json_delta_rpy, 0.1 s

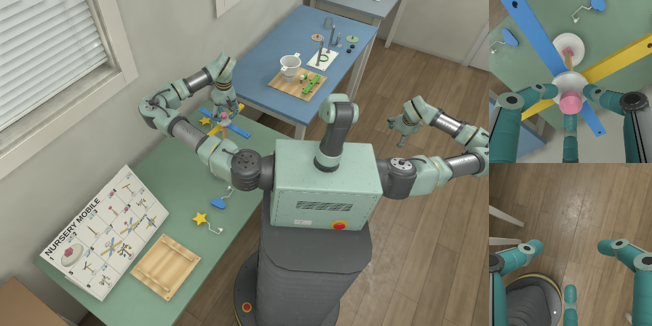R 448 -406 279, 38 -18 -91, -66 -74 -13, 77, tips 0 -46 146, 40 23 146, -41 24 147. L 427 328 358, 1 4 -100, -83 55 1, 37, tips 0 26 146, 23 -13 147, -23 -13 147. Base. Camera -543 187 1298, 61 4 -79, 6 -100 0

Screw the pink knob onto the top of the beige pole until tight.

{"right": {"grip": 0.55}}
